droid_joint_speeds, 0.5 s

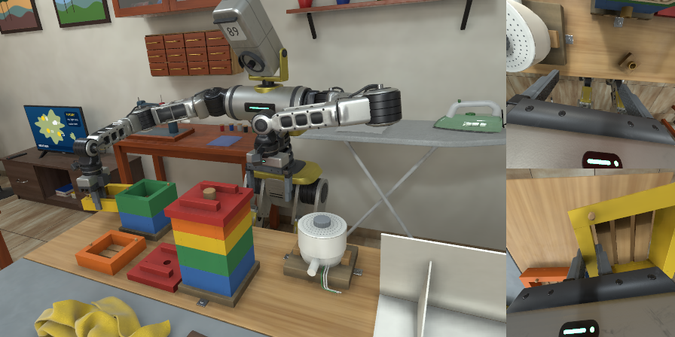R joints 69 64 -73 75 -98 86 83, 477 -449 84, 0 0 -100, -96 -29 0, 20. L joints 105 45 -103 128 -83 82 -101, 330 140 172, 0 0 -100, -5 -100 0, 110. Torso joints 410. Base. Camera 1100 568 607, -79 -49 -38, -50 86 -7

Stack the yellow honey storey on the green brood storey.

[0.31, 0.13, -0.01, 0.33, 0.12, 0.31, -1.45, 1.00, 0.00, 0.00, 0.00, 0.00, 0.00, 0.00, 0.00, 0.00, -0.001, 0.000, 0.000, 0.000]
